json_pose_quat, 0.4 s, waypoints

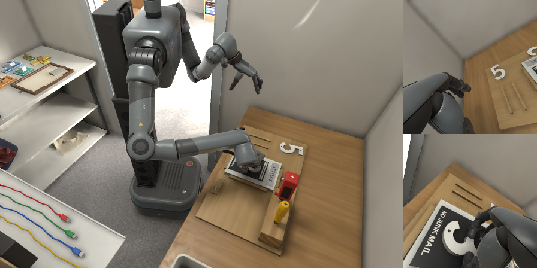R 482 -301 35, 0 3 -100, 53 85 2, 12, tips 17 27 107, 26 65 109, 6 45 63, -13 42 57. L 436 -28 244, 0 0 -100, -100 0 0, 96, tips 17 13 122, 29 -106 123, 6 -107 125, -18 -107 121. Base. Camera 350 -965 875, -8 70 -71, 99 12 1
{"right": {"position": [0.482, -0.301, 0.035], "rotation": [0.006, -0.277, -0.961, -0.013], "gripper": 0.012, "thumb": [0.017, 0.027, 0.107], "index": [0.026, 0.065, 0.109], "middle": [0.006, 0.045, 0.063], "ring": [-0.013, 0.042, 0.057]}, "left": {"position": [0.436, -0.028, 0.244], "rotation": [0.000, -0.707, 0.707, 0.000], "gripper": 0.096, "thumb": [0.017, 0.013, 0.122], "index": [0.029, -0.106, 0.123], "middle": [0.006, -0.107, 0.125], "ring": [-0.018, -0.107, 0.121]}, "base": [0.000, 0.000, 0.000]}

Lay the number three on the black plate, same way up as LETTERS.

{"right": {"position": [0.482, -0.301, 0.033], "rotation": [0.007, -0.278, -0.961, -0.013], "gripper": 0.014, "thumb": [0.017, 0.026, 0.107], "index": [0.026, 0.066, 0.109], "ring": [-0.013, 0.041, 0.057]}, "left": {"position": [0.437, -0.028, 0.244]}}
